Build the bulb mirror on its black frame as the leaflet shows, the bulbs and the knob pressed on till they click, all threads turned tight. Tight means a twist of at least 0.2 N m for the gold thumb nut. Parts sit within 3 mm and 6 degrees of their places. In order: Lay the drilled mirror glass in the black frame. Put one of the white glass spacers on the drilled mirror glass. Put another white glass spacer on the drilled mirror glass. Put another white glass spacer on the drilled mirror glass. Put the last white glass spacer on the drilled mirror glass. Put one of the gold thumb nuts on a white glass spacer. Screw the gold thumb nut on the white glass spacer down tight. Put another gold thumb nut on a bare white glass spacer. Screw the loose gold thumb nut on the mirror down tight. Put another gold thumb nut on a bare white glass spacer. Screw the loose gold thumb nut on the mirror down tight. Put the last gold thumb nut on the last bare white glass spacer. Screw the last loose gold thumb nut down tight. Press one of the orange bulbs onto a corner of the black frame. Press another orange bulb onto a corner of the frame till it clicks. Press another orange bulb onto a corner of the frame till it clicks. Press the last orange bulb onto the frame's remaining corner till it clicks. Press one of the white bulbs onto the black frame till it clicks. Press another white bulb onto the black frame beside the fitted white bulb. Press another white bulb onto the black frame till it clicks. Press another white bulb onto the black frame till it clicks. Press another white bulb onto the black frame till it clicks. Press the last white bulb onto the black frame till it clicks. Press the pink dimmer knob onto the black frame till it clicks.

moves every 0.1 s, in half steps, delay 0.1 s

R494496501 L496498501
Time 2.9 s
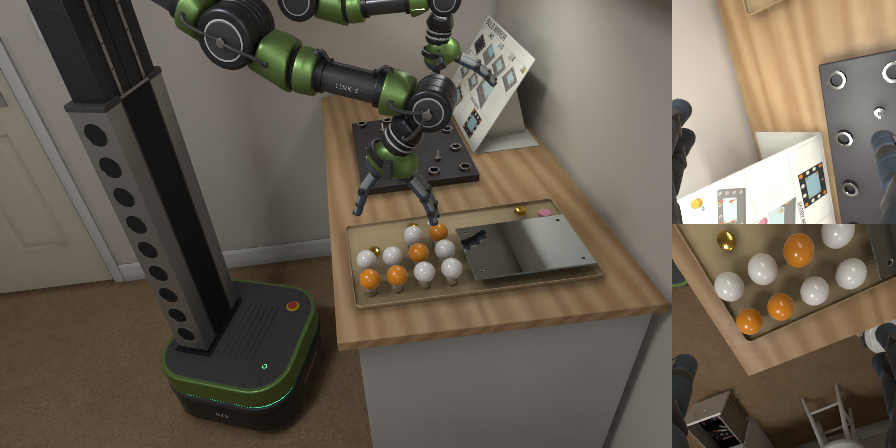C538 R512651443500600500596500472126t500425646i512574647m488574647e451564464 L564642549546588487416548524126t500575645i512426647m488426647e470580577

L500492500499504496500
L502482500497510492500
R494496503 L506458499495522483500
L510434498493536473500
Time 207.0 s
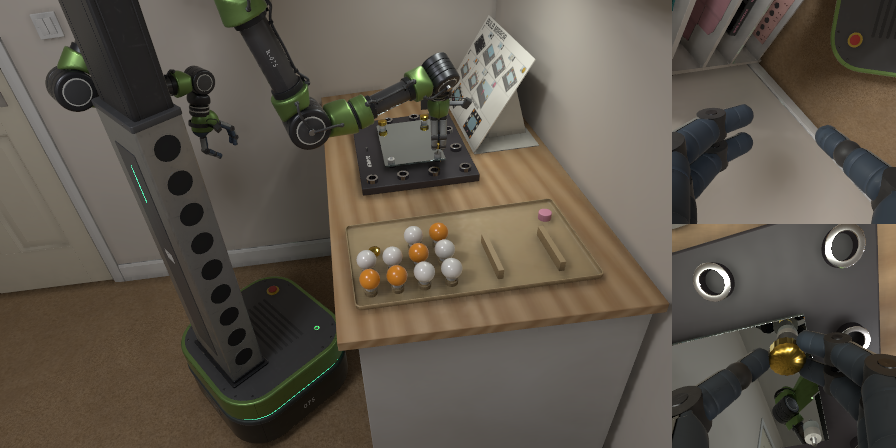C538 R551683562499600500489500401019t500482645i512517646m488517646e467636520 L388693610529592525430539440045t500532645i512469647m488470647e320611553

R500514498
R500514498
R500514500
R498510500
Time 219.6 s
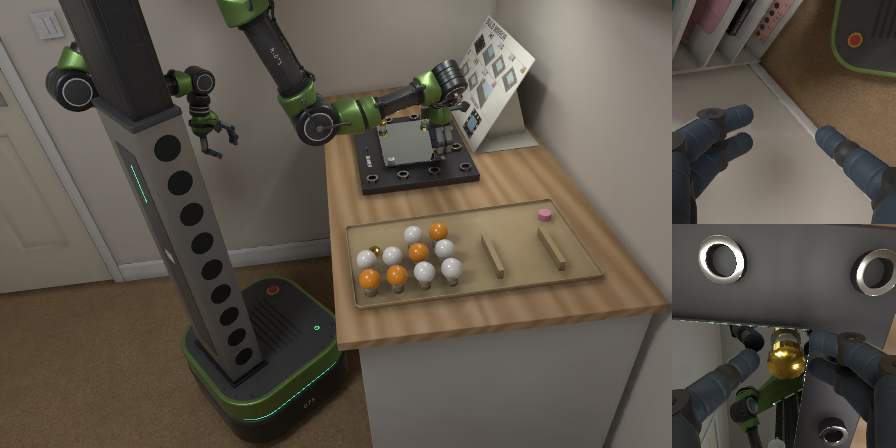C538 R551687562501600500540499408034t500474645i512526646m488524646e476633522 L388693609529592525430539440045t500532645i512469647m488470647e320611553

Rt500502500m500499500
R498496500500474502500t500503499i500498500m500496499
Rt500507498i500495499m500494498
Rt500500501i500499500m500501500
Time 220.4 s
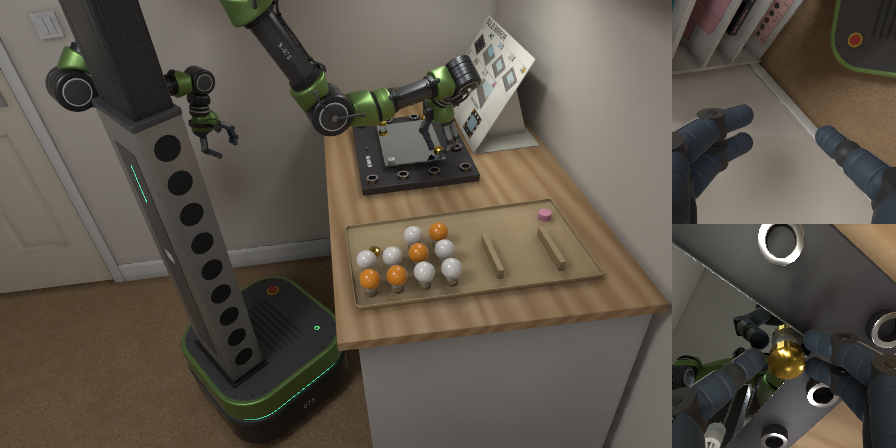C538 R551687562500600501569501428025t500479645i512521647m488520647e480631524 L388693610529592525430539440045t500532645i512469647m488470647e320611553

R498500500500532500500t500505500i500495500m500495500
R498498500500560500500t500499500i500496500m500499500
R500498500500580500500t500505498i500497499m500495498
R500498500500592500500t500517493i500489496m500486495
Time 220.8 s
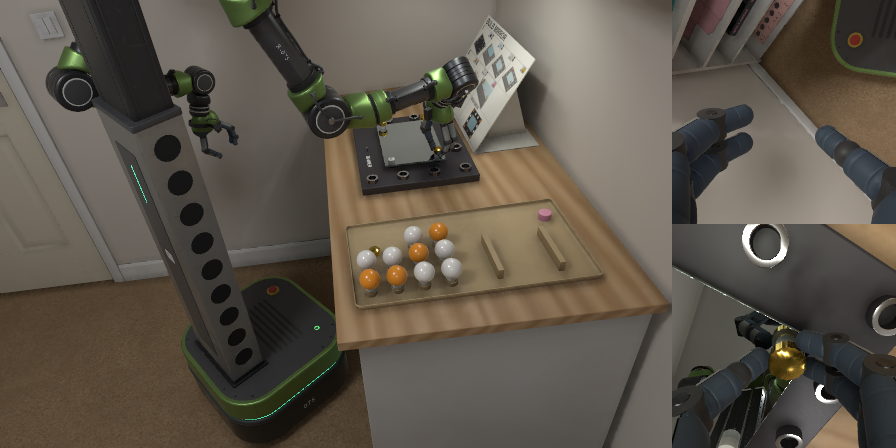C538 R551687562500600500554500416021t500481646i512517647m488520647e479632523 L388693610529592525430539440045t500532645i512469647m488470647e320611553

R498498500500598500500t500527486i500482492m500476490
R498498500502602500500t500529484i500480491m500473488
R498496498502602498500m500473488
R498494498502602498500
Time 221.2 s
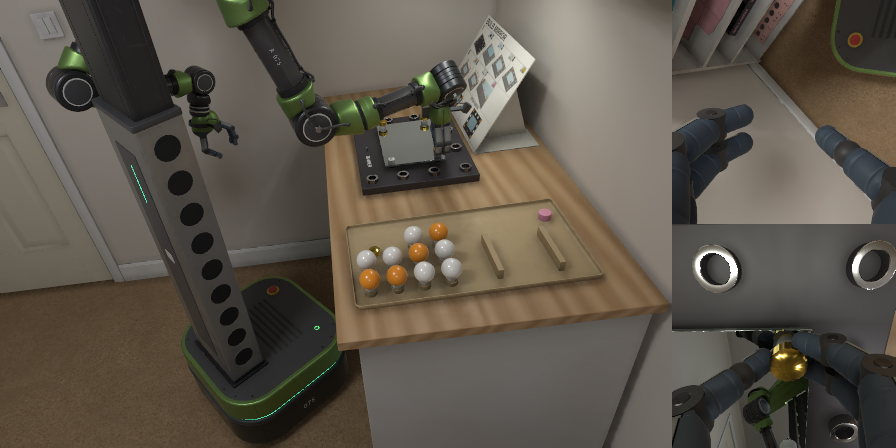C538 R551688562499600500505500400015t500485644i512514645m488518647e471635520 L388693610529592525430539440045t500532645i512469647m488470647e320611553

R498494498502602498500
R498494500502600498500
R498494500502600498500
R498494500502596498500
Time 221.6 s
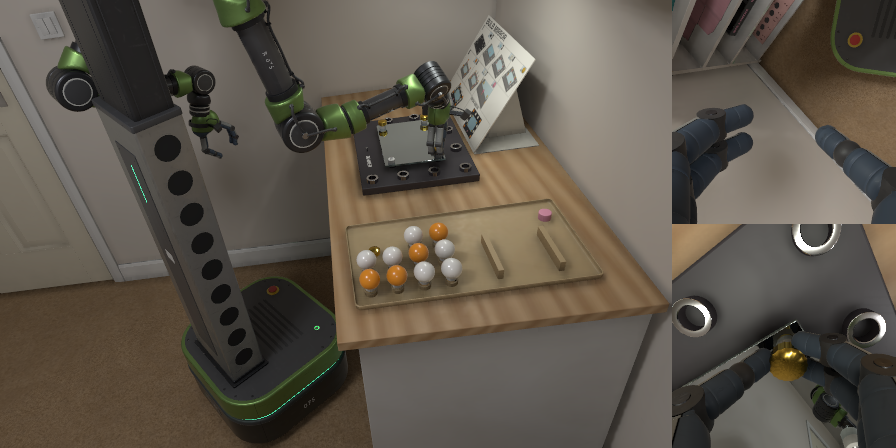C538 R551688562499600500446499416014t500485644i512514645m488518646e461638519 L388693610529592525430539440045t500532645i512469647m488470647e320611553

R498494500502572498500
hold
R496494502
hold
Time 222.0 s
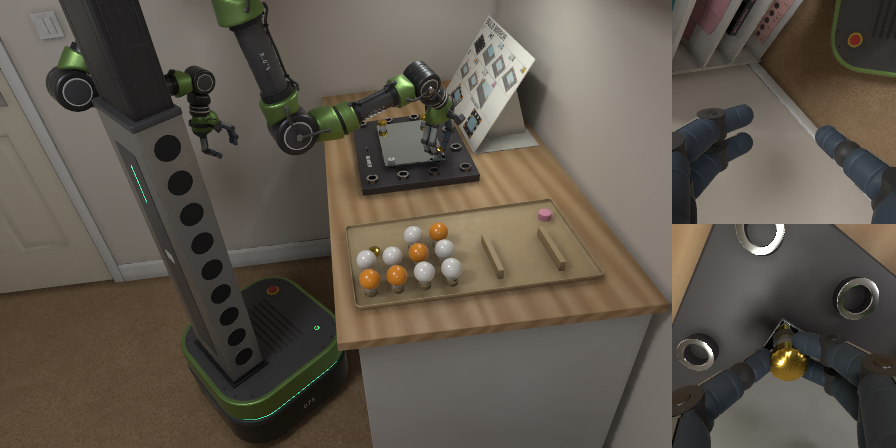C538 R551688562499600500424500435014t500485644i512514645m488518646e458638518 L388693609529592526430539440045t500532645i512469647m488470647e320611553

hold
hold
R498498500500500500500
hold
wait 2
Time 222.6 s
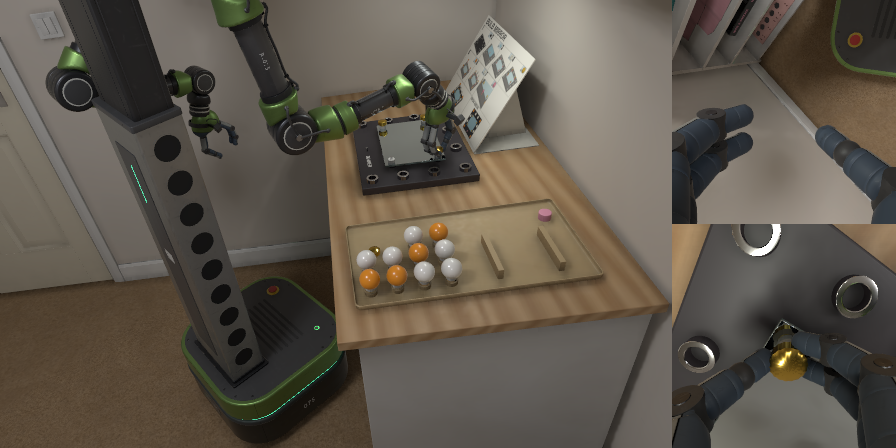C538 R551688562499600500423499437014t500485644i512514645m488518646e458638518 L388693609529592526430539440045t500532645i512469647m488470647e320611553

R496496502500502498500t500523488i500484493m500478490
R496494502502498498500t500510496i500493498m500490497
R496494502502466498500t500499500i500501500m500501500
R496494504502428500500t500498500i500502500m500502500
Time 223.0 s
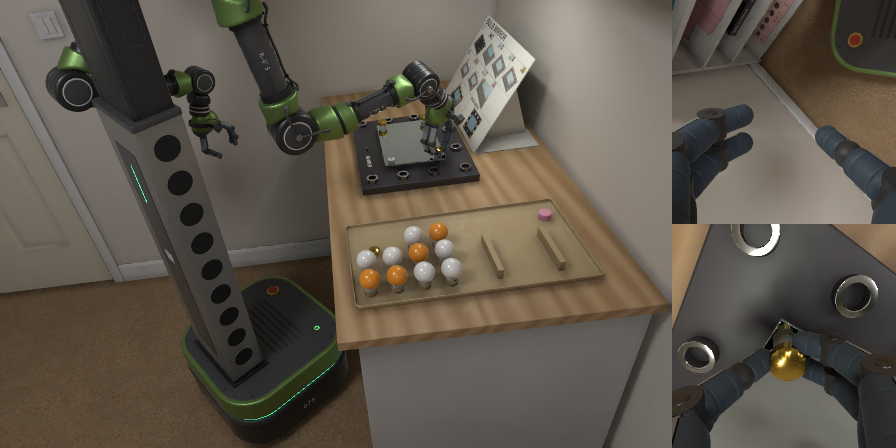C538 R551688562500600500423500436016t500484644i512515645m488518647e458638518 L388693609529592526430539440045t500532645i512469647m488470647e320611553

R496496504500398500500t500498500i500503500m500503500
R496496504500384498500t500497500i500503500m500504500
R498496502502378498500i500502500m500503500
R498498502502376500500i500501499
